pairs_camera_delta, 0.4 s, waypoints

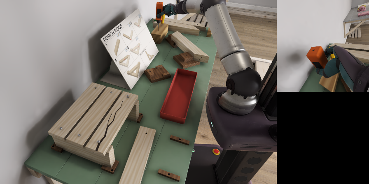R 139 -518 1360, -80 31 52, 20 -68 71, 36, tips 19 18 125, 23 69 125, 7 69 125, -10 43 56, -22 41 51. Base. Camera 721, 0 -74 -67

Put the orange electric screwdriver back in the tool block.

position x=+0 y=+25 z=+21 rotation rx=-0.1 ry=-10.0 rz=-8.8 grip=-15 thumb thumb_x=+2 thumb_y=+26 thumb_z=-6 index index_x=-1 index_y=-12 index_z=-3 middle middle_x=-1 middle_y=-11 middle_z=-4 ring ring_x=+0 ring_y=+0 ring_z=+0 little little_x=+0 little_y=+0 little_z=+0
